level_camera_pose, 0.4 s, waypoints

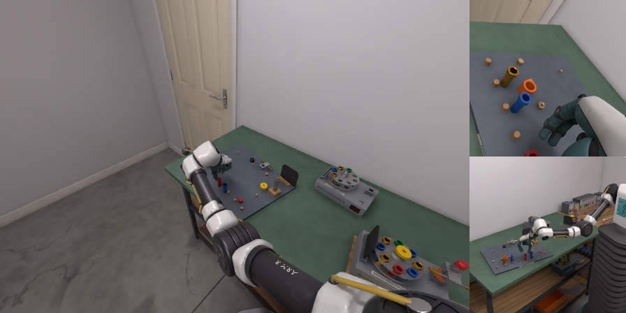R -70 574 593, 0 100 0, 33 0 94, 33, tips 14 22 124, 23 70 125, 7 71 125, -10 41 66, -22 39 59. Base. Head -22 38. Camera 1524, 0 62 78, 100 0 0
R482643398500600500533500594033t500500500i500500500m500500500r500500500l500500500 B500500500 E500500

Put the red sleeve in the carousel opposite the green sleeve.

R483650398500600500533500594033i500501500l501500499
